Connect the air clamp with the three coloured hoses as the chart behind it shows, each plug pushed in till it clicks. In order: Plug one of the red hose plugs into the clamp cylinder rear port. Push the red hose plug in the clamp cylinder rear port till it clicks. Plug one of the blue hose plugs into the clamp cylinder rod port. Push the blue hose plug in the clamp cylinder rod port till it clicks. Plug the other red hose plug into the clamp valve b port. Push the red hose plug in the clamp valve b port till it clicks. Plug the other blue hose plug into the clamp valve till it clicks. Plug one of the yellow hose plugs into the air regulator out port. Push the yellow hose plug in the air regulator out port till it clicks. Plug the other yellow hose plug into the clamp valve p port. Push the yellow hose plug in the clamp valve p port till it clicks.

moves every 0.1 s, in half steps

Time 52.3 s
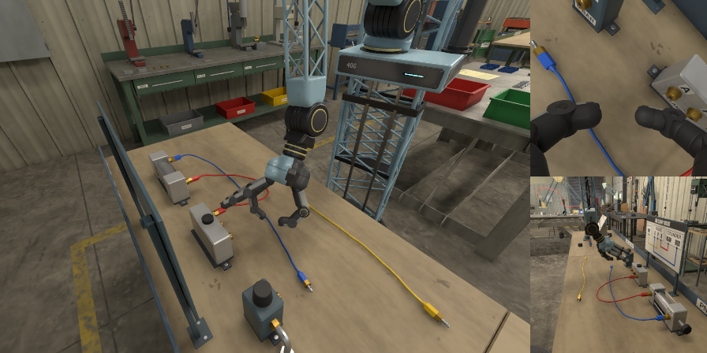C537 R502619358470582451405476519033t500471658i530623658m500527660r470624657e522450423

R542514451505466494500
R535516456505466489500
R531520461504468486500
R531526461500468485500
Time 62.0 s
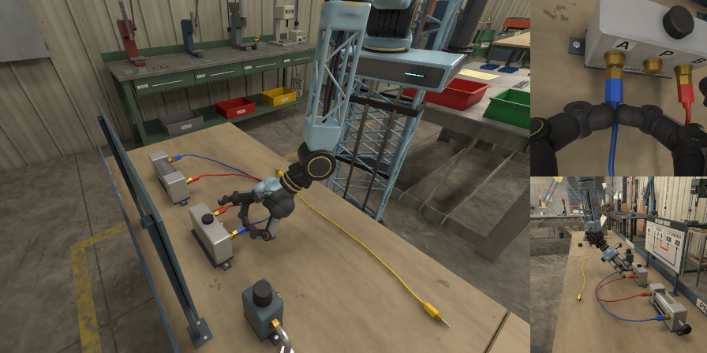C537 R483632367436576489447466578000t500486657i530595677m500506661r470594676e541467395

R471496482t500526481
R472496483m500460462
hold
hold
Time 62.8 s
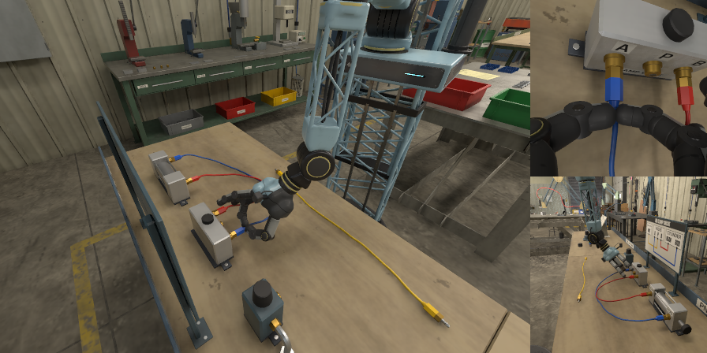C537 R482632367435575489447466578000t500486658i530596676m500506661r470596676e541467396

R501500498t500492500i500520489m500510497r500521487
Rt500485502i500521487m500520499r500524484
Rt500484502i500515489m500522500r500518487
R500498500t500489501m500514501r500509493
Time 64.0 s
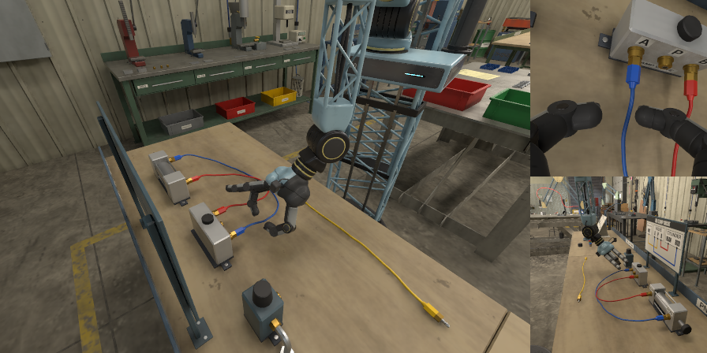C537 R495624365443580479434471569033t500471658i530622659m500527660r470625657e542457400

R577484475493468486500
R575494470491466487500
R576500468490464489500
R579502465491464491500
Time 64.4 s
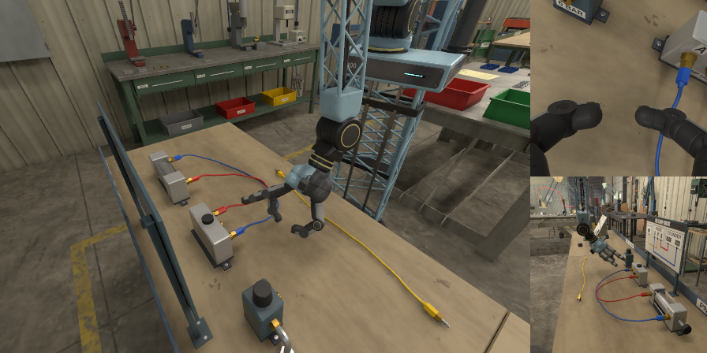C537 R512623358457582462417481552033t500471658i530622659m500527660r470625657e537453407

R583504461492462494500
R590504457493462497500
R592506456496464498500
R593506454498466499500
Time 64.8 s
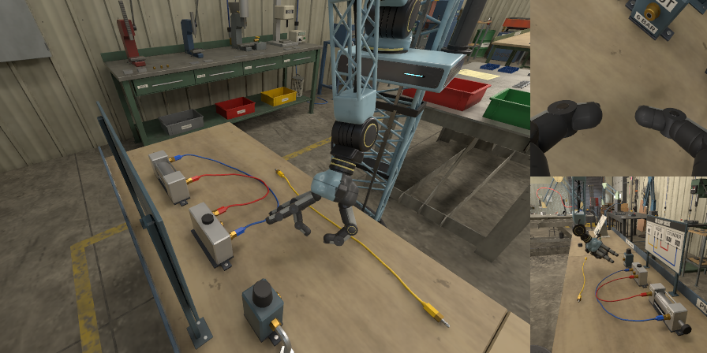C537 R532624349470581450406483528033t500471658i530622659m500527660r470625657e536455406

R594506452499466502500
R593504454501466503500
R593502454504466502500
R593502454504466500500
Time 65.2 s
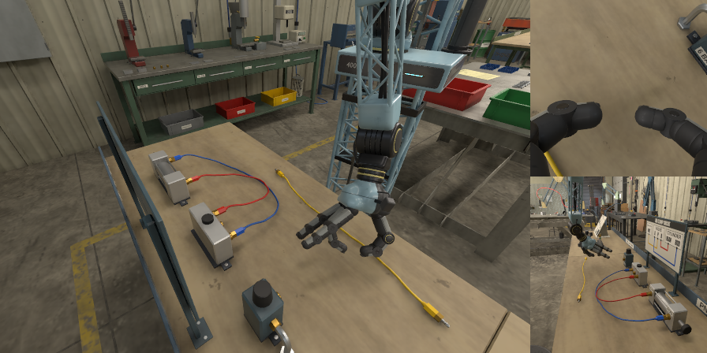C537 R553624338482581445402481504033t500471658i530622659m500527660r470625657e544456400

R593504454507464499500e544500476
R588504456508464497500e537500481
R583504456507464494500e521504487
R579508461507464490500
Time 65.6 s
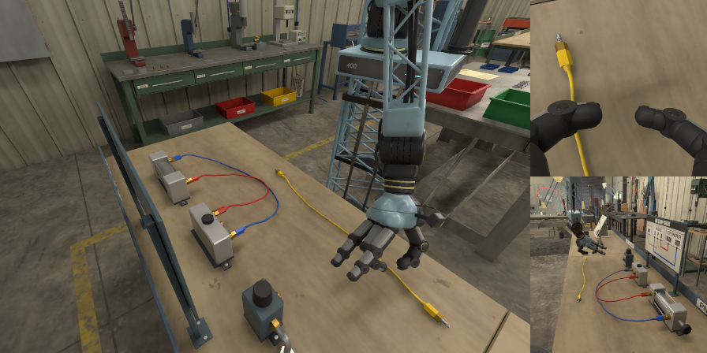C537 R572626329499585447404484476033t500471658i530622659m500527660r470625657e552457395

R574514463507464490500
R563522467505466489500
R554532472503470488500
R535540481500476491500
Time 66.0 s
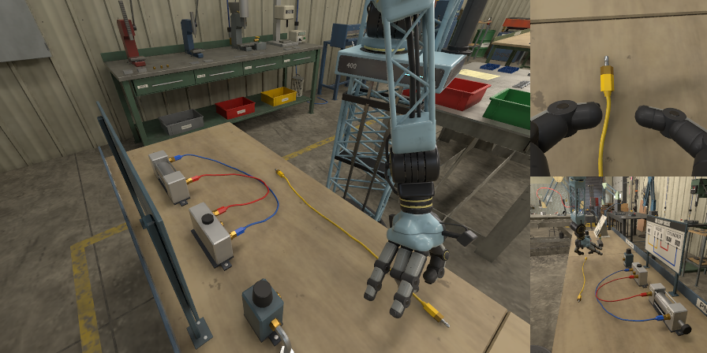C537 R585631322517586452412491454033t500471658i530622659m500527660r470625657e548464393

R520546489497482492500
R511538496496490494500
R501518498497496497500
hold
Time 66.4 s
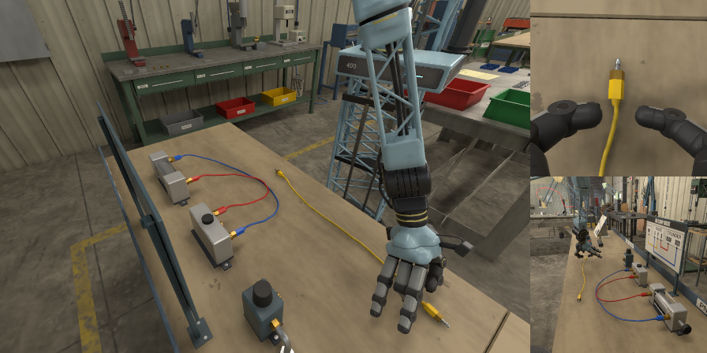C537 R587637321522585452415493448033t500471658i530622659m500527660r470625657e541474393

R499498502
hold
R501508498t500503500i500502498m500497500
R502520496t500505500m500495500
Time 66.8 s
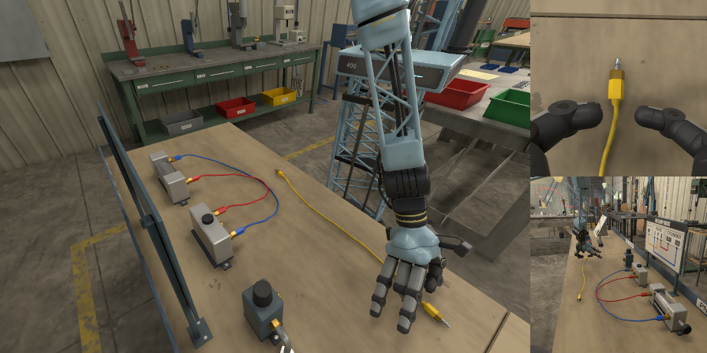C537 R587638321522584451415493448030t500473658i530622659m500525660r470625657e540475393

R504528495500502500500
R503530497t500505498i500501499m500491496r500498502
R500524500t500499500i500503497m500499500r500501500
R497520501t500501501m500498501
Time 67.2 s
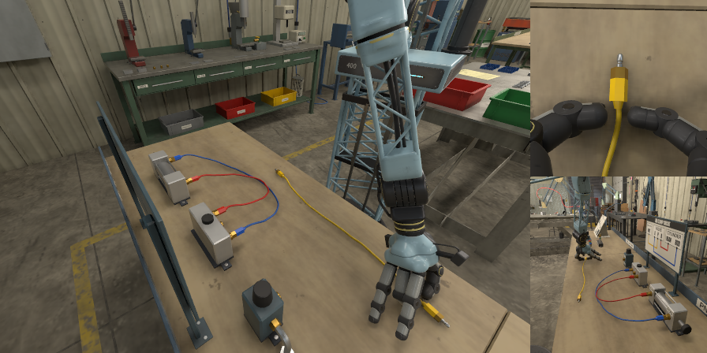C537 R588644320522585451414493449021t500476657i530621661m500520659r470625656e540481391

R497512501t500502501m500497502
R498508499t500503501r500499501
R498508499t500504501m500495500
Rm500495500
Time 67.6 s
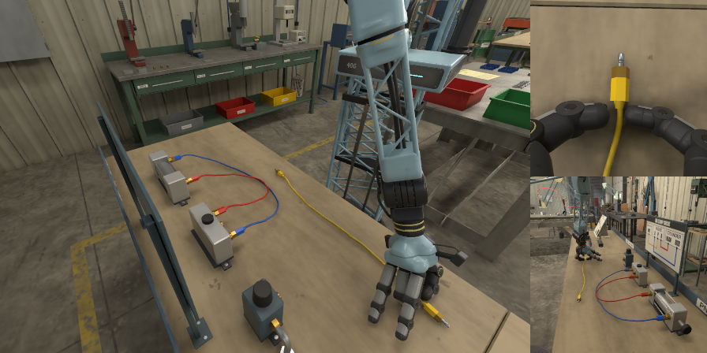C537 R588645320522585451414493449013t500479657i530621661m500515660r470626656e540481390

Rt500503501m500495500
Rt500503501m500495500
Rt500503501m500495500
Rt500503501m500495500
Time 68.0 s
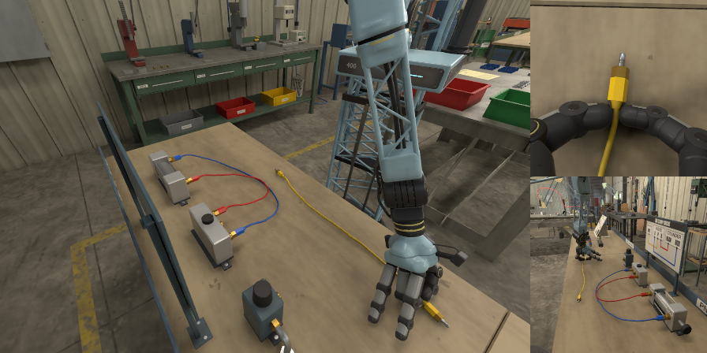C537 R588645320522585451414493449005t500482657i530621661m500510660r470626656e540481390

Rt500504501m500495500
Rt500504501m500495500
Rt500504501m500494500
Rt500506497i500503497m500489493r500498502
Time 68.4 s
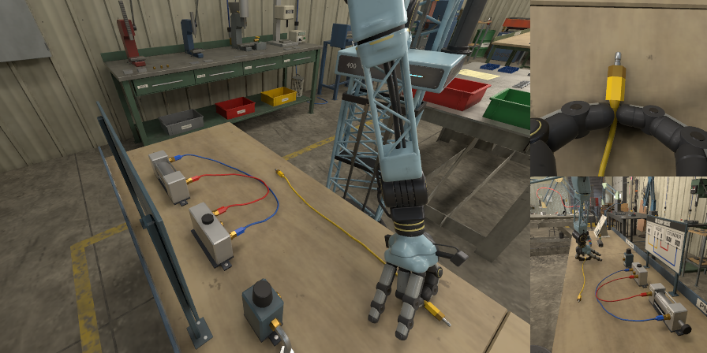C537 R588644320522585451414493449001t500483658i530621661m500507662r470626656e540481390

R496506498t500516491i500500499m500474481r500495504
R496502498t500525483i500497503m500463466r500491507
R498492499t500525482i500494504m500463464r500492507
R502484501t500524483i500494504m500463465r500493506
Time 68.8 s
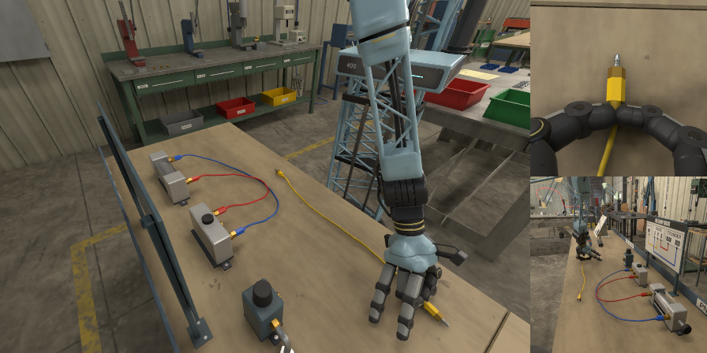C537 R588643320521585451414492449000t500486657i530614666m500506660r470620661e541480390

R502478501t500525482i500493505m500462465r500492506
R500472500t500524483i500492505m500464468r500492506
R498476499t500521486i500492505m500467473r500492506
R500486500t500518488i500492505m500471478r500492505
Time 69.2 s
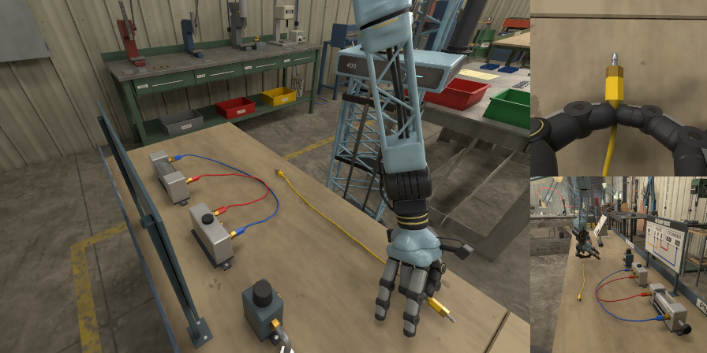C537 R588639320522584451414493449000t500485659i530605672m500506661r470611668e541476392

Rt500516490i500492505m500475482r500492505
R500500500t500515491i500493504m500477484r500492505
Rt500515491i500497501r500492505
Ri500501499r500494503
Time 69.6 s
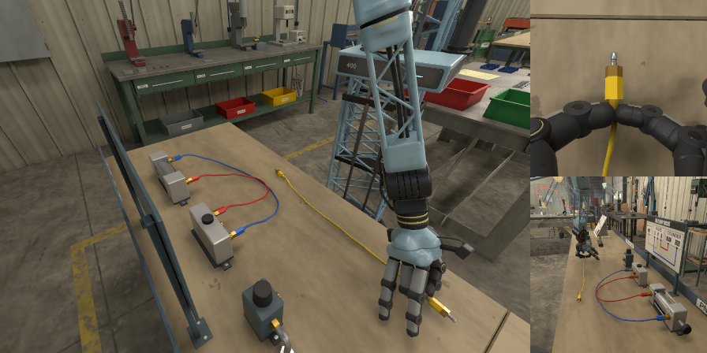C537 R588638320522584451414493449000t500484659i530598676m500506662r470601674e541476392

R497486501502506501500i500500499r500498501
R490460502501514503500i500498500
R480446506500524504500t500517489i500497501m500475482r500499500
R468452512498532505500t500519487i500497501m500472478r500499500
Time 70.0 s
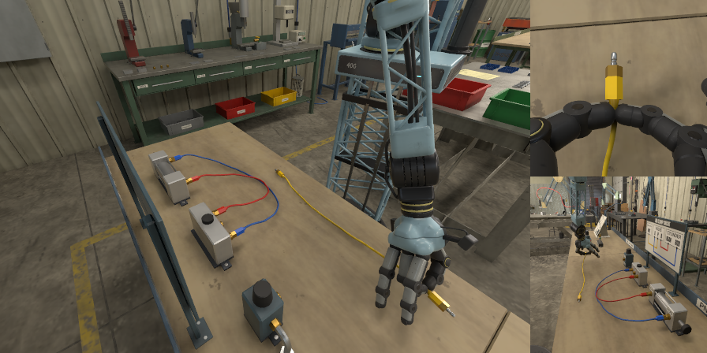C537 R585630321514585449409491461000t500485659i530596675m500506662r470598675e546467393

R459468512496536505500t500522485m500468474r500499500
R455480513496538505500t500524483m500465470r500498501
R450486515494538504500t500526481m500463466r500497501e528476497
R449490516493538501500t500528478m500460461
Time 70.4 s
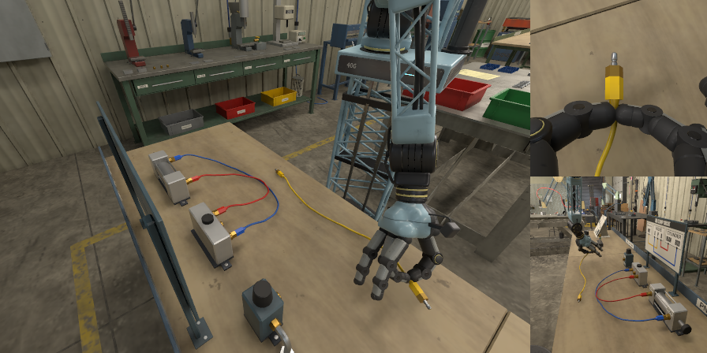C537 R574626324497583444401489488000t500485659i530595676m500506662r470596676e552460393

R444494517492538499500
R440496517493538497500r500499500
R440496517494536493500
R438498516495536491500
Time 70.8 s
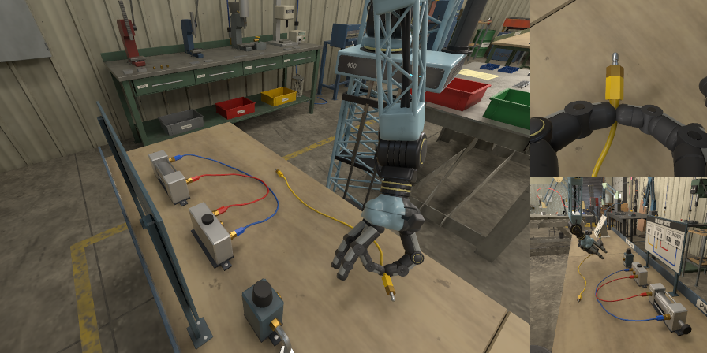C537 R561625327485581443402493516000t500486659i530595676m500506661r470594676e548460395

R435500517495536491500
R437500518496536489500
R440502517498536490500
R441504515502536490500
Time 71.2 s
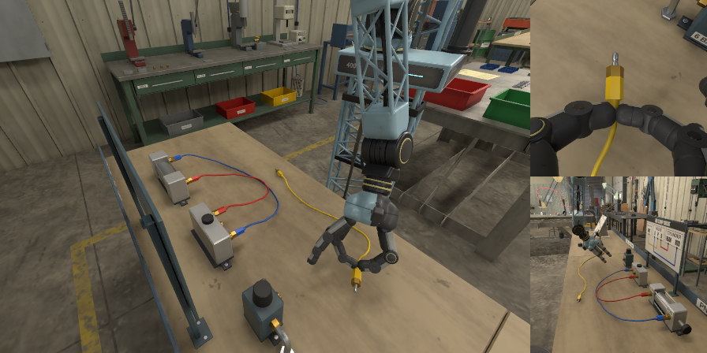C537 R547625331476581446409501542000t500486659i530595676m500506661r470594676e540461399

R441504513503538493500
R442504511505538494500
R446508509506536496500
R444510503507538499500
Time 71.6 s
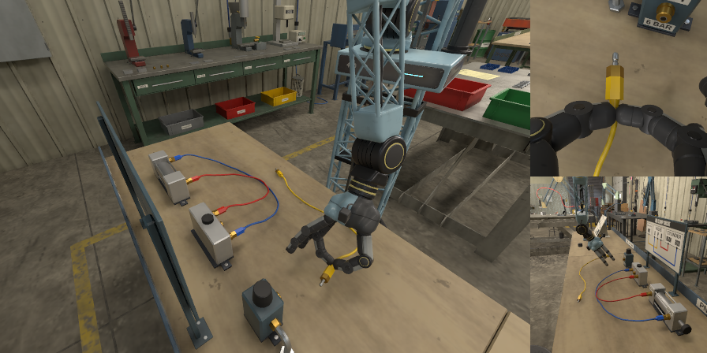C537 R534627334466584457425503566000t500486659i530595676m500506661r470594676e541460399

R442514498506536501500
R440518488505534502500
R442520483503528503500
R453520477501518503500e522526475
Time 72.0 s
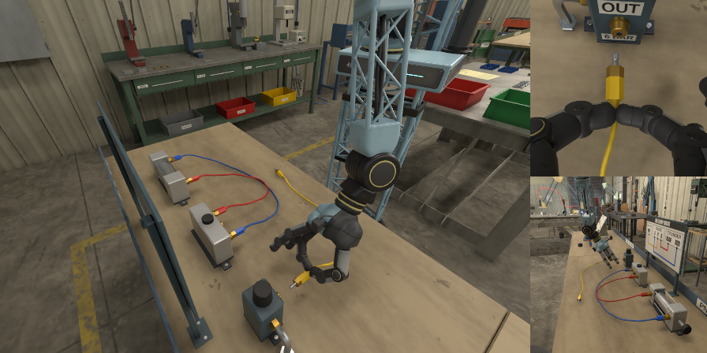C537 R522631331457585469442501581000t500486659i530595676m500506661r470594676e547463394

R467514481501510503500e514520482
R484506491e506510492
Rt500526480m500461464e501502498
Rt500523482i500495502m500464469r500496502
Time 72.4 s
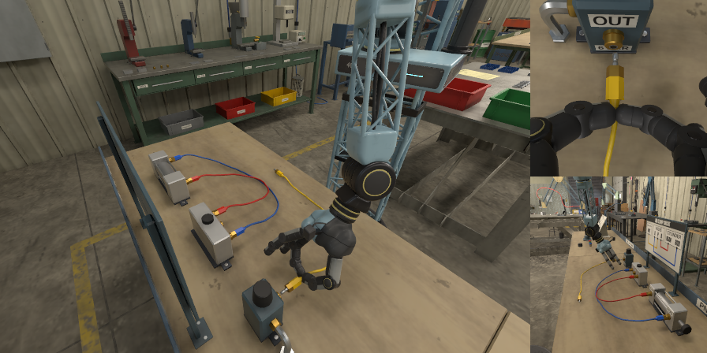C537 R518633329456585470444500583000t500486659i530594676m500506662r470594676e548466392

Rt500521485i500491503m500468474r500492503
R499498497500498500500t500518488i500492503m500472479r500491503
R495498496500496500500t500515491i500497501m500477484r500497501
R494498495t500515490i500503499r500503499
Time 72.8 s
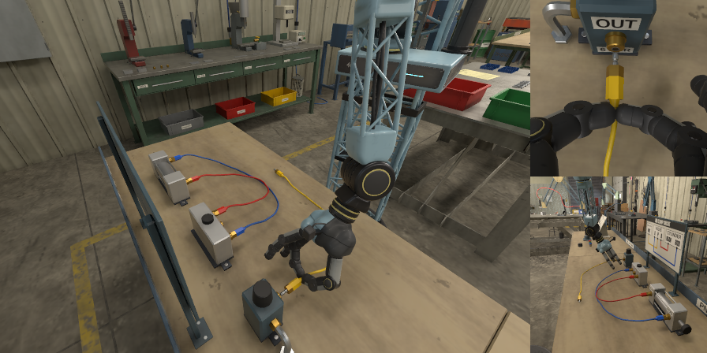C537 R518633329456585470443500582000t500485660i530587679m500506662r470587679e548466392

Ri500505498r500506498
Ri500506498r500505498
Rr500504499
Ri500503499
hold
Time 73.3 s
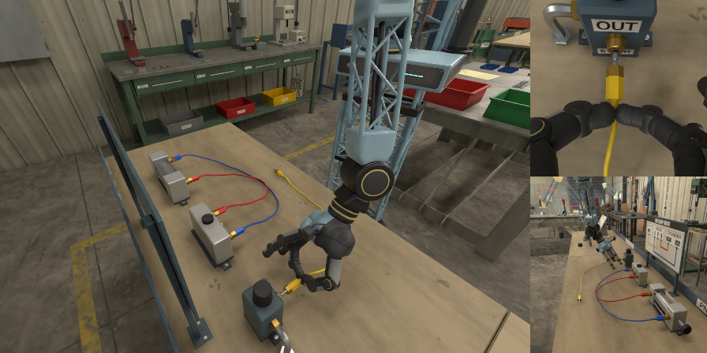C537 R518632328456585470443500582000t500485660i530593677m500506662r470594677e548466392

R497498501500498500500
R496498500
R495500498
R495500496r500501499
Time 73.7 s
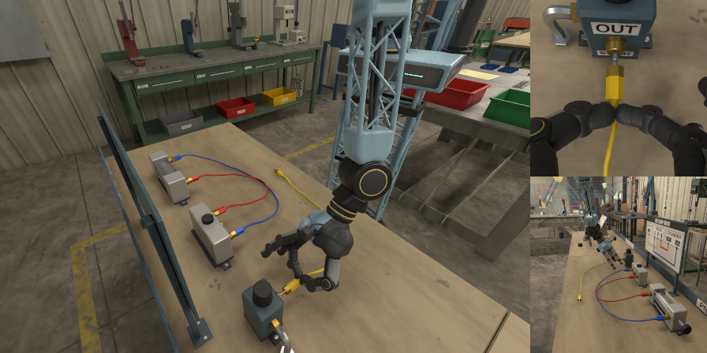C537 R517632328457585469442500581000t500485660i530594676m500506662r470594677e548466392

R494500495
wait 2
Rt500517489i500501500m500475481
Rt500515490m500477483
hold
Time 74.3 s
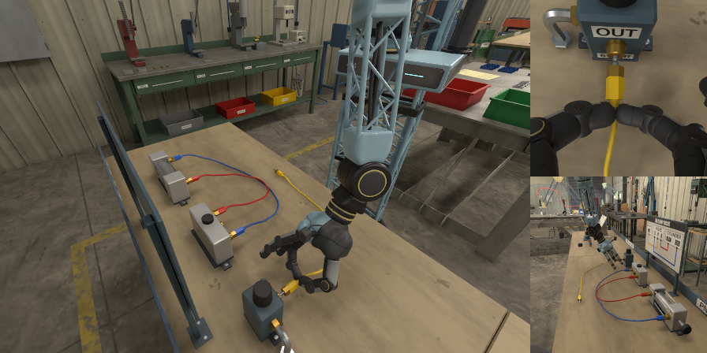C537 R516632327457585469442500581000t500485660i530595676m500506662r470595676e548466392

R495500498
R490498493
R485498489t500517489m500475481
R482500486t500519486m500471477
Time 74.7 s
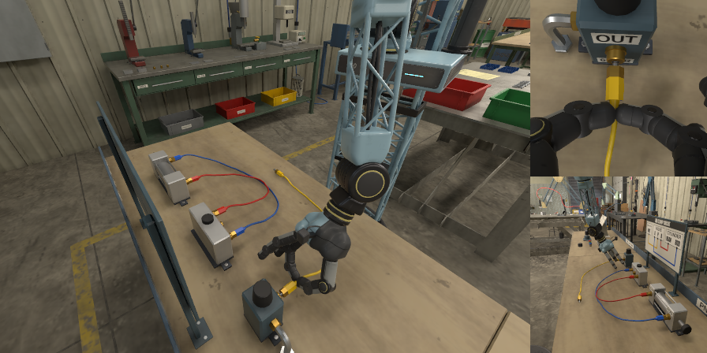C537 R515632326457585469442500581000t500485660i530595676m500506662r470595676e548467392

R480500487t500522484m500468473
R477498488t500524482m500465469
R473496488t500526481m500462466
R471496487t500528479m500460462
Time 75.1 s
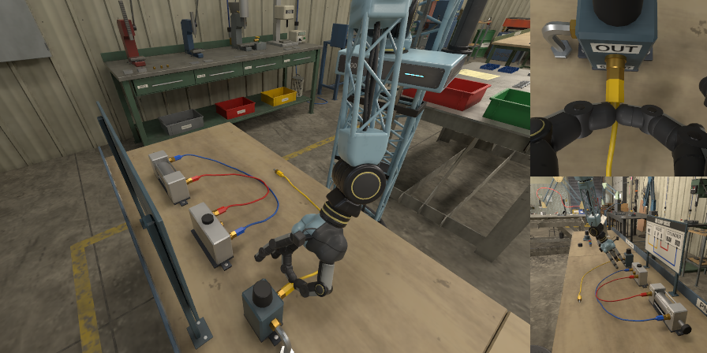C537 R513632325457585469441500581000t500486659i530595676m500506661r470595676e548467392

R476498489
Rt500527479
hold
hold
R492498494t500524481i500503499m500464467r500503499
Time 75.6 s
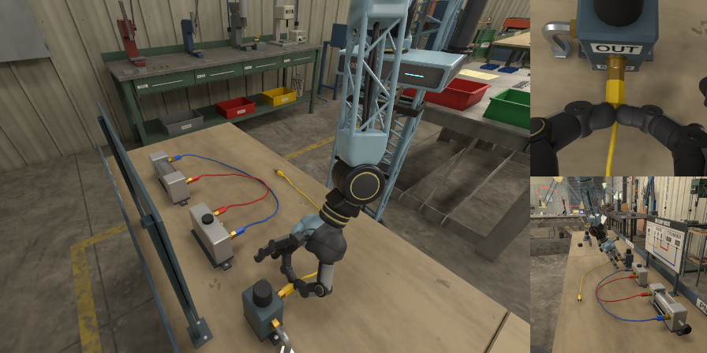C537 R513632325457585469441500581000t500486659i530595676m500506661r470595676e547467392

R501500498t500510491i500514492m500483485r500513493
R503500499t500492498i500523486m500510496r500522487
Rt500486500i500520487m500520499r500521487
Rt500484501i500517487m500522500r500515489
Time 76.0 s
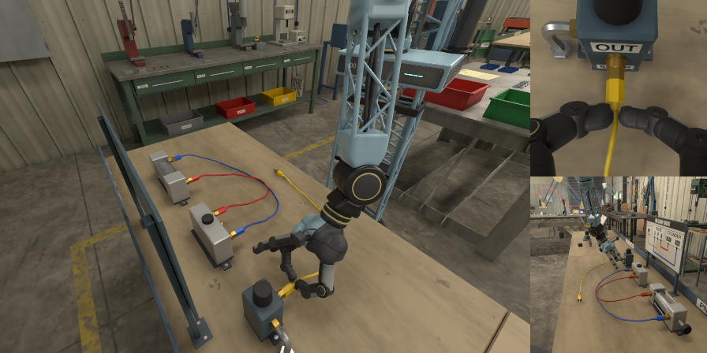C537 R513632325456585469442500581011t500480657i530615665m500514658r470615665e547467392

R503500499t500490501m500515502r500510492
Rt500496500m500505501
Rm500500501
R503496503498500499500m500499500
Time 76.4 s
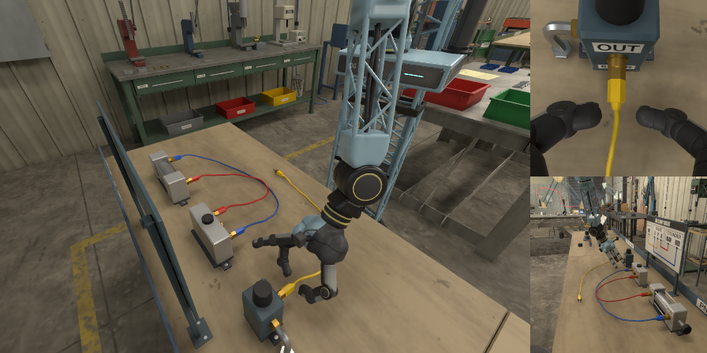C537 R513633325456585469442500581034t500471658i530624657m500528660r470625657e548467392

R512474518497506497500
R519454535494512493500
R521446560487516490500
R515454579481522485500
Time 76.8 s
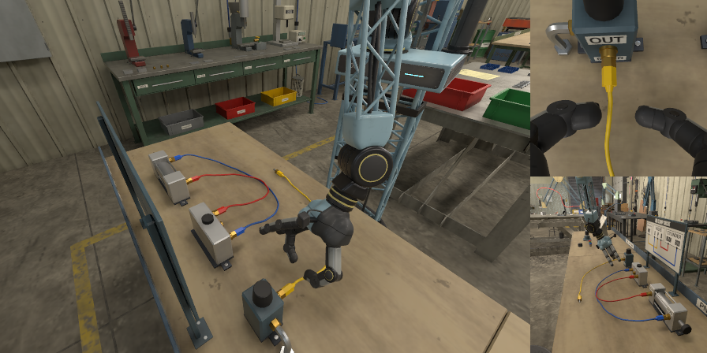C537 R517625332458585468448507585033t500471658i530624657m500527660r470625657e544459398

R505466588477524483500e436458570
R501478586477522483500e454466558
R502488589477522483500e462474551
R499492596477524483500e460480550
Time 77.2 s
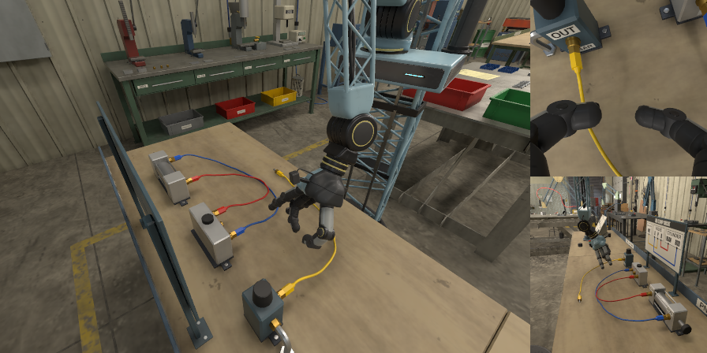C537 R518619350462583460466527590033t500471658i530624657m500527660r470625657e533451412

R496494601480526482500e442490560
R496494601483528484500
R495496603487528485500
R496500608490528484500
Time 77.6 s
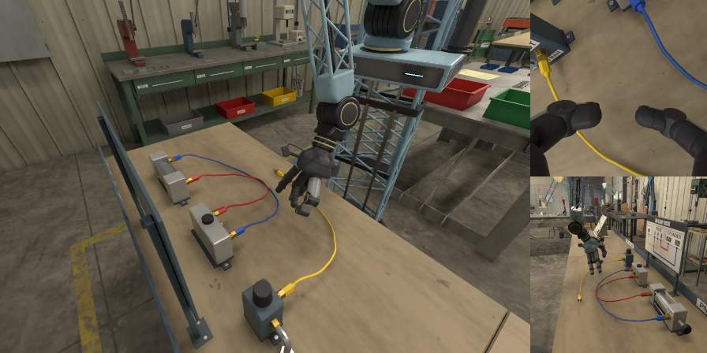C537 R518618372463582457488542590033t500471658i530624657m500527660r470625657e519450426

R496500608494530484500
R496502608498532486500
R496504606504532486500
R497506604510534487500
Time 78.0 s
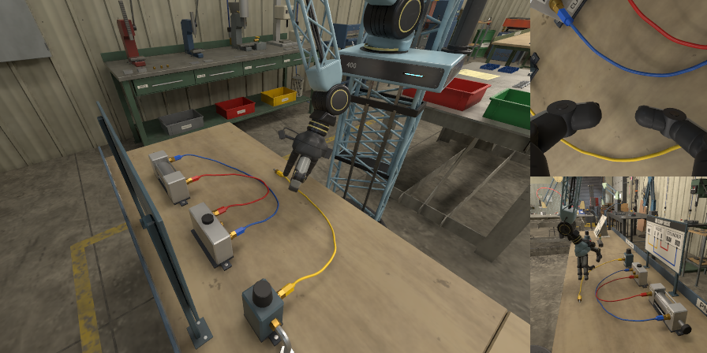C537 R517618396463585463514544588033t500471658i530624657m500527660r470625657e509450441

R497506595516534490500e509478513
R496506586519532491500e522476495
R497508575521530492500e529476480
R497510569523530493500e533480465
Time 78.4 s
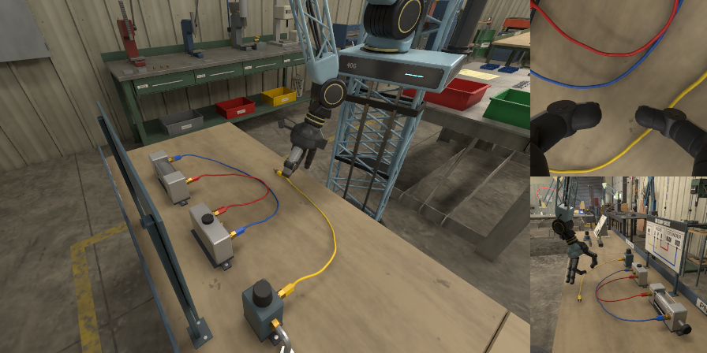C537 R516620415463591482538532587033t500471658i530624657m500527660r470625657e511446443

R496512562527528494500e542486451
R497514556528528495500e546492442
R497516551530528496500e548500432
R496518549529528498500
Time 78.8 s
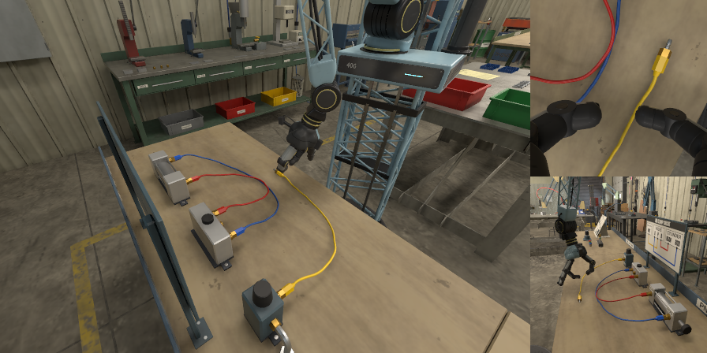C537 R516623429466594508557514581033t500471658i530624657m500527660r470625657e518444433

R498522543530526501500
R499526541530524501500
R498532534528524502500
R495540531527522503500
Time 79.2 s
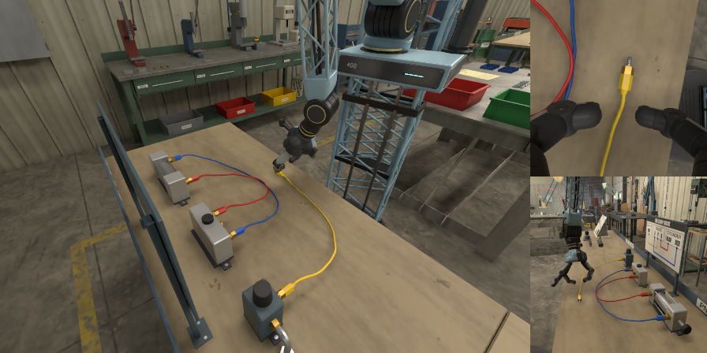C537 R515628439470590532571499570033t500471658i530624657m500527660r470625657e524451419

R496544523521518503500
R500546511514514504500
R500530504507508503500
R502512501
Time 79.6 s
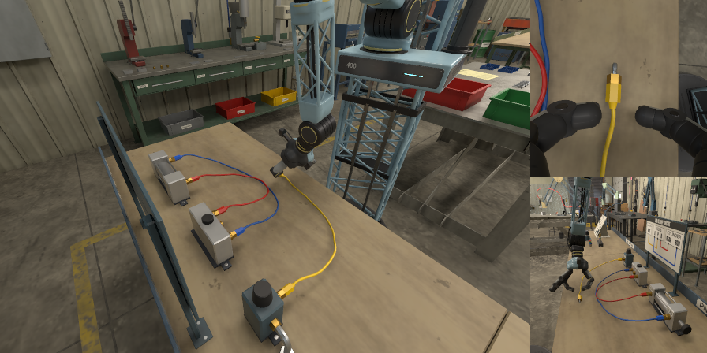C537 R515637443472585546579493561033t500471658i530624657m500527660r470625657e522463412

hold
R500500500
hold
hold
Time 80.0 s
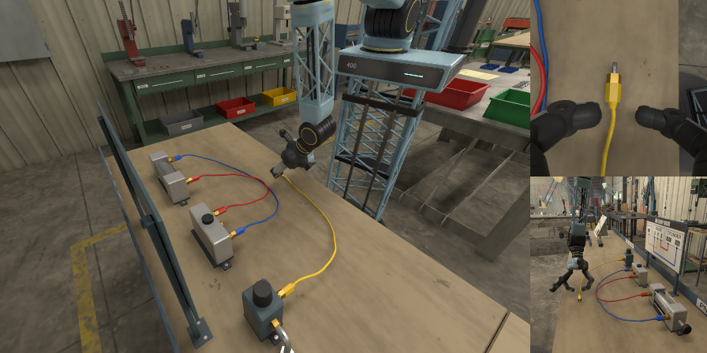C537 R515637443472585546579493561033t500471658i530624657m500527660r470625657e522464412

R498498499
hold
hold
hold
R498514499t500503500m500497500
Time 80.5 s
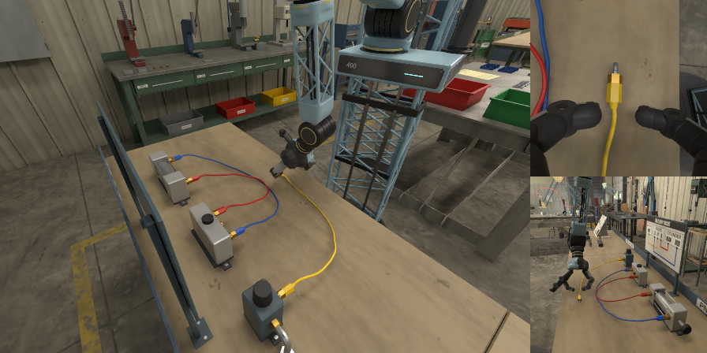C537 R515637443472585545579493561033t500471658i530624657m500527660r470625657e522463412

R498530499t500505500m500495500
R498534499m500495500
R498528499500502500500t500502499i500500501m500496499r500499500
R500522500t500510495i500496504m500484492r500497503
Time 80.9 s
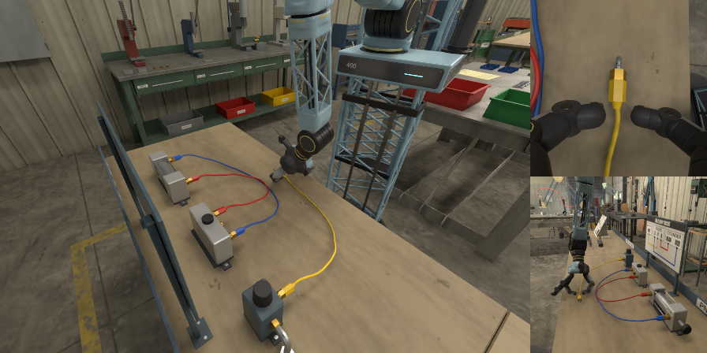C537 R514643443473585546579493561024t500475658i530625657m500522660r470624657e521470410

R502518501t500501500i500500501m500498500r500500499
R500510500t500502501m500498502
Rt500500503m500500504
Rt500501503
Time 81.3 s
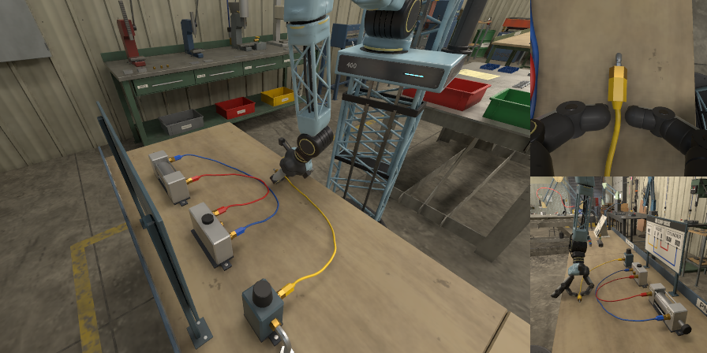C537 R515645443473585546579493561013t500480656i530624658m500516660r470620661e520472409

Rt500502502i500501499m500496500
Rt500503502m500495500
Rt500503501m500495500
Rt500503501m500495500
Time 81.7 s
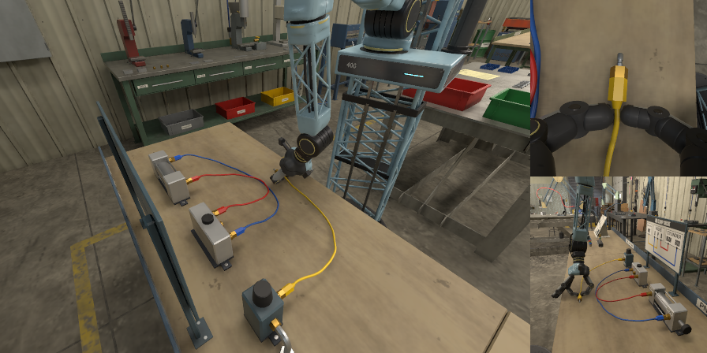C537 R514645442472585545579493561005t500483657i530623659m500511660r470619662e521471409

Rt500503501m500495500
Rt500503501m500495500
Rt500504501m500494499
Rt500507497i500501499m500488492r500504496
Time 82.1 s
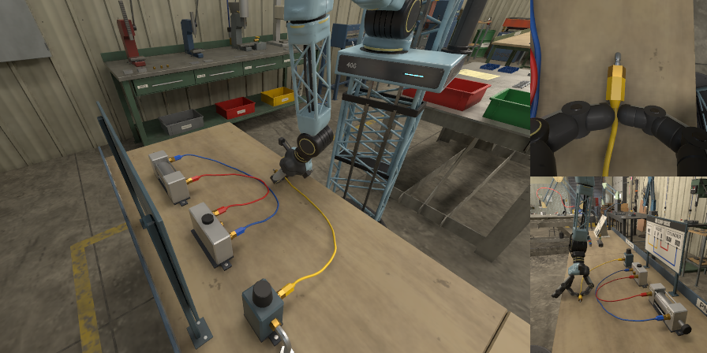C537 R514645442472585545579493561002t500484657i530623659m500509661r470619662e521471409

Rt500517490i500497502m500473479r500501499
R501502503t500525483i500494505m500462466r500497502
R502494501i500492506m500463466r500495504
R500486500t500523484i500494504m500463466r500495504
